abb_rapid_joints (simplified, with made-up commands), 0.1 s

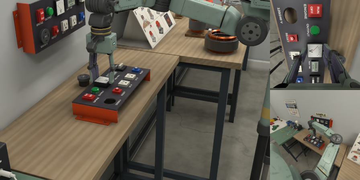R joints -6 103 -84 85 -78 97 -8, 594 426 75, 0 0 -100, 98 17 0, 48. Torso joints 619. Camera -55 1325 578, 45 -77 -45, -86 -51 0
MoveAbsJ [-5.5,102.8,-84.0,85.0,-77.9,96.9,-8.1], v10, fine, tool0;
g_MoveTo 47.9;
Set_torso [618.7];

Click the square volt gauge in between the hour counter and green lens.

MoveAbsJ [-5.5,102.4,-84.3,85.3,-78.2,96.5,-8.0], v30, fine, tool0;
g_MoveTo 36.0;
